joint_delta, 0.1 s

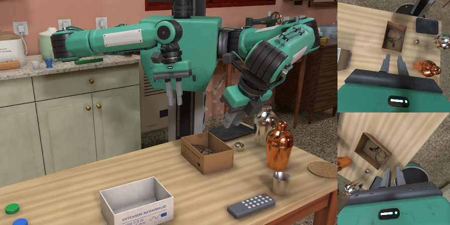R joints 96 12 -81 95 -89 91 86, 546 78 963, 11 13 -98, -3 -99 -14, 16. L joints 106 30 -111 53 136 -104 65, 690 258 969, -40 -32 -86, -66 75 3, 22. Torso joints 504. Camera 1542 287 1308, -91 -21 -35, -22 97 0

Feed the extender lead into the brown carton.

done
